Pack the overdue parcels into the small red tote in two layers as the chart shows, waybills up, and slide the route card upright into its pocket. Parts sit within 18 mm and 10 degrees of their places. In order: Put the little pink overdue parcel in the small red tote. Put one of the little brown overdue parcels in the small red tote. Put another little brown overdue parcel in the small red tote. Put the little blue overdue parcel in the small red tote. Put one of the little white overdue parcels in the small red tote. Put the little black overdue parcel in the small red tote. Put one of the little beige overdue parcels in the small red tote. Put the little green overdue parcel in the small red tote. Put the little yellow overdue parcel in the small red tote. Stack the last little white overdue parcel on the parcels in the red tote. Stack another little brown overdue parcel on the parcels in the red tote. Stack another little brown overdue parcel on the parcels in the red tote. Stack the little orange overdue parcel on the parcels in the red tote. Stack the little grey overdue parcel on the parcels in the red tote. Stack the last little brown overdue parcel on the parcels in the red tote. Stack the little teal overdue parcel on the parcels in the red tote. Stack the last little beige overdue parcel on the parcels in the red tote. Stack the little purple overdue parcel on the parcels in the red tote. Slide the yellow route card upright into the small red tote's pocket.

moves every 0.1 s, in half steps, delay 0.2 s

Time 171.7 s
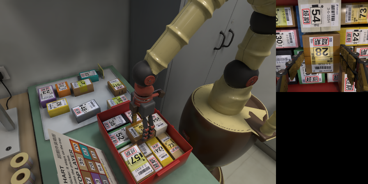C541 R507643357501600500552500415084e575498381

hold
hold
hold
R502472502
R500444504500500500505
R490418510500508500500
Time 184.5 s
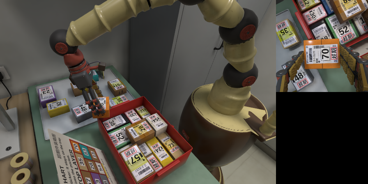C541 R464625374529596505515500401083e539514384

R533496471500466498500
R527498477500470500500
R521496483500478500500
R515498487500484500500
R510496494498490500500
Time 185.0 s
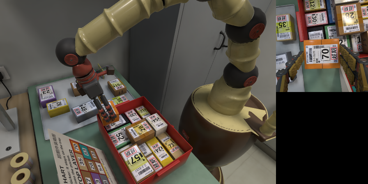C541 R472625366527595514546500411083e545511378

hold
hold
hold
hold
hold
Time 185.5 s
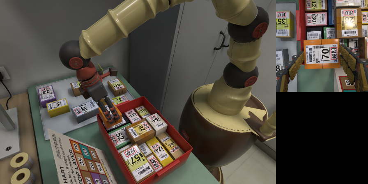C541 R474625364525596515553500415083e547510377

R500496502
R500498504
R500498504
hold
hold
R504506504502500500500
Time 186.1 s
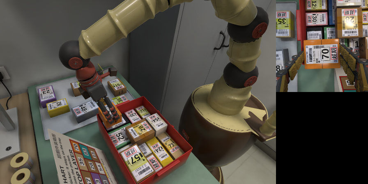C541 R474625364525596515553500415083e547510377

R506520506
R506542506
R502556504
R502560502
R500552500
R500542500
